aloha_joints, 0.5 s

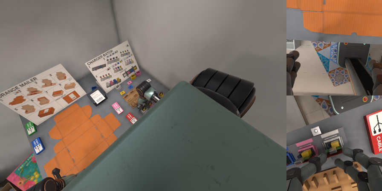R joints -13 12 109 13 -96 -70, 341 -282 74, -2 2 -100, 27 96 2, 20, tips 0 -22 146, 12 23 147, -12 7 147. L joints -30 15 133 13 -102 100, 250 269 141, 0 0 -100, 0 -100 0, 126, tips 0 75 145, 12 -74 147, -12 -74 147. Torso joints 870. Base. Camera 99 -46 817, 36 -35 -86, -69 -72 0
[-0.530, 0.255, 2.329, 0.224, -1.781, 1.749, 1.00, 0.000, 0.075, 0.145, 0.012, -0.074, 0.147, -0.012, -0.074, 0.147, -0.227, 0.202, 1.898, 0.222, -1.682, -1.226, 0.16, 0.000, -0.022, 0.146, 0.012, 0.023, 0.147, -0.012, 0.007, 0.147, 0.870, 0.000, 0.000, 0.000]

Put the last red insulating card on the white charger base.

[-0.529, 0.255, 2.329, 0.224, -1.781, 1.749, 1.00, 0.000, 0.075, 0.145, 0.012, -0.074, 0.147, -0.012, -0.074, 0.147, -0.227, 0.199, 1.892, 0.218, -1.676, -1.228, 0.15, 0.000, -0.021, 0.145, 0.012, 0.022, 0.146, -0.012, 0.008, 0.146, 0.870, 0.000, 0.000, 0.000]
